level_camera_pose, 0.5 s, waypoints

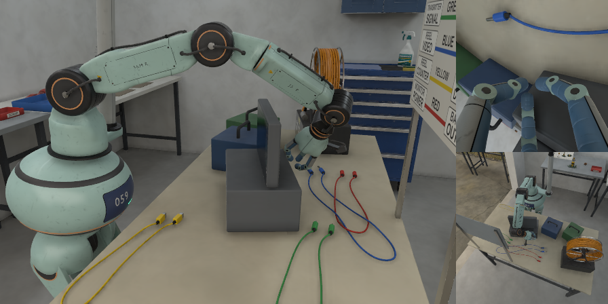R 209 409 1046, -26 79 56, -64 29 -71, 15, tips 0 -15 147, 13 7 147, -17 2 147. Base. Camera 493, 0 34 94, 100 0 0
R552602511474579556436529429015t500500500i500500500m500500500 B500500500

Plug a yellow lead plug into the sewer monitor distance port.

R550603511475579556438531428037m485537503
